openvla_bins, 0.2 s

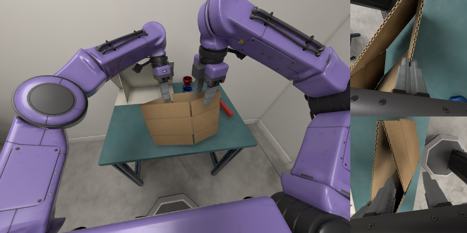R 95 -73 402, 0 64 77, 41 70 -59, 50. L -40 -87 501, 15 86 49, -39 -41 83, 2. Base. Head -8 50. Camera 572, 0 -64 -77

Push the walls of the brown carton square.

128 128 128 128 128 128 135 128 128 128 128 129 127 1 136 128 126 128 128
